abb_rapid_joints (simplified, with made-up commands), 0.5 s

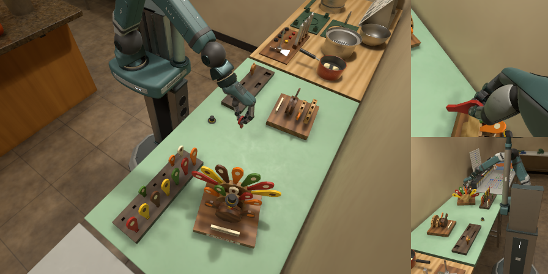R joints -83 20 103 14 -14, 128 595 279, 16 9 -98, -7 99 8, 2, tips 16 39 124, 21 56 127, 4 56 126. Torso joints 728. Base. Camera 672 806 920, -50 -33 -80, -56 83 1
MoveAbsJ [-82.8,19.7,103.4,14.4,-13.8], v10, fine, tool0;
g_MoveTo 2.2;
Set_thumb [15.9,38.8,123.9];
Set_index [21.1,56.4,126.9];
Set_middle [3.9,55.6,125.6];
Set_torso [728.2];
Set_base [0.0,0.0,0.0];

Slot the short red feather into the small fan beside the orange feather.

MoveAbsJ [-91.0,34.7,84.4,19.0,-5.1], v300, fine, tool0;
g_MoveTo 0.0;
Set_thumb [17.1,56.8,116.4];
Set_index [20.2,44.4,122.7];
Set_middle [4.6,49.3,122.6];
